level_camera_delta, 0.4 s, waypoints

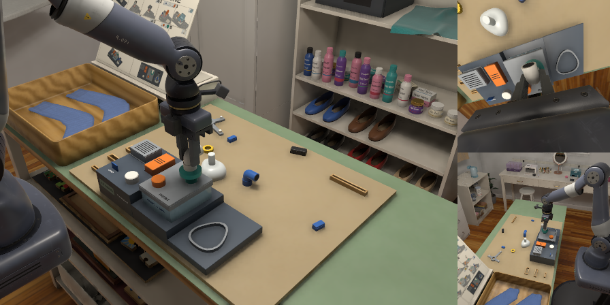R -93 549 805, 1 100 1, 70 0 -71, 25. Base. Camera 716, -1 56 83, 100 2 0

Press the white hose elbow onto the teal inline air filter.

R500496500499500501475 B500500500
